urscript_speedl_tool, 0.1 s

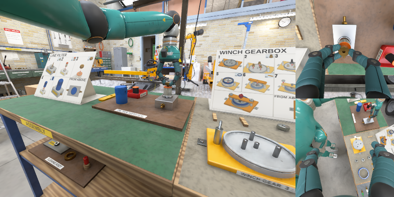R 262 -261 9, -50 78 37, 59 -1 81, 126, tips 0 -75 146, 12 74 147, -12 74 147. L 91 83 512, 1 100 0, -88 1 47, 16, tips 0 17 145, 12 -18 146, -12 -15 146. Base. Head 46 17. Camera 205, 0 30 95, 100 0 0

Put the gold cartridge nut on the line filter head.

speedl(in_tool([0.000, 0.000, 0.000, 0.00, 0.00, 0.00]), a=5) # right
rq_move(0) # right
set_thumb([0.000, 0.000, 0.000]) # right
set_index([0.000, 0.000, 0.000]) # right
set_middle([0.000, 0.000, 0.000]) # right
speedl(in_tool([-0.006, -0.008, 0.001, -0.01, -0.03, 2.21]), a=5) # left
rq_move(253) # left
set_thumb([0.000, 0.000, 0.000]) # left
set_index([0.000, 0.000, 0.000]) # left
set_middle([0.000, 0.000, 0.000]) # left
set_base([0.000, 0.000, 0.00])
set_head([0.00, 0.00])
